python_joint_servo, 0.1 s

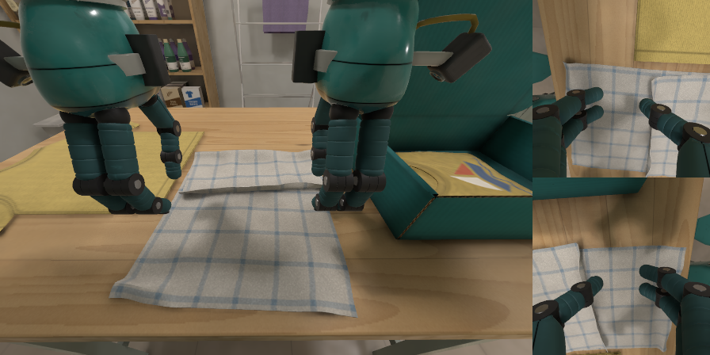R joints 91 47 -78 121 -94 84 94, 346 -67 77, -2 -1 -100, -100 1 2, 40, tips 0 -29 145, 12 28 147, -12 28 147. L joints 78 54 -67 126 -97 91 87, 343 119 74, -3 0 -100, 100 0 -3, 40, tips 0 29 146, 12 -28 146, -12 -28 147. Torso joints 470. Base. Head 0 40. Camera 192 0 209, 77 0 -64, 0 -100 0
right.servo_j([1.581, 0.815, -1.367, 2.109, -1.647, 1.461, 1.635])
right.gripper.move(0.040)
right.move_thumb(0.000, -0.029, 0.145)
right.move_index(0.012, 0.028, 0.147)
right.move_middle(-0.012, 0.028, 0.147)
left.servo_j([1.368, 0.943, -1.172, 2.193, -1.700, 1.581, 1.519])
left.gripper.move(0.040)
left.move_thumb(0.000, 0.029, 0.146)
left.move_index(0.012, -0.028, 0.146)
left.move_middle(-0.012, -0.028, 0.147)
torso.move(0.470)
base.move(0.000, 0.000, 0.000)
head.move(0.000, 0.698)

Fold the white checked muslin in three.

right.servo_j([1.571, 0.801, -1.386, 2.217, -1.699, 1.471, 1.758])
right.move_middle(-0.012, 0.027, 0.146)
left.servo_j([1.342, 0.957, -1.183, 2.308, -1.745, 1.583, 1.613])
left.move_index(0.012, -0.028, 0.147)
